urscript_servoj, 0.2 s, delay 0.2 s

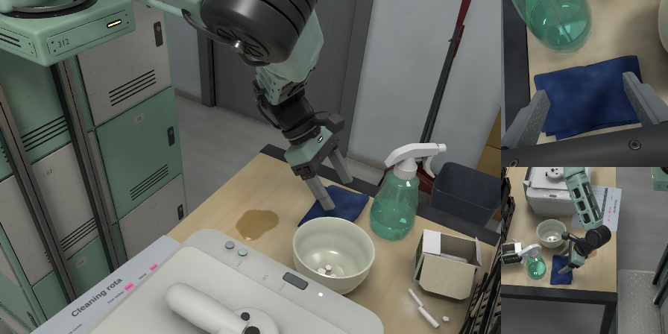R joints 4 90 43 118 31 -74 137, 630 112 59, 61 4 -80, 6 -100 0, 80. Torso joints 824. Camera 851 -505 606, -44 65 -61, 82 57 1
servoj([0.0702, 1.5671, 0.7565, 2.0591, 0.5360, -1.2898, 2.3828])
rq_move(70)
set_torso([0.824])

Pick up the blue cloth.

servoj([0.0601, 1.6340, 0.7246, 1.9724, 0.4939, -1.2596, 2.3846])
